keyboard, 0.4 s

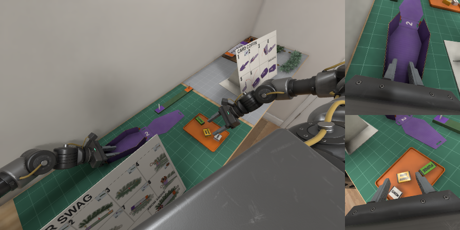R 199 623 431, -66 75 -11, -17 0 98, 68. L -274 670 322, 57 69 45, 62 0 -79, 30. Base. Head -31 51. Camera 1549, 0 78 63, 100 0 0

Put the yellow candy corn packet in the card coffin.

R> a15 f30 s3
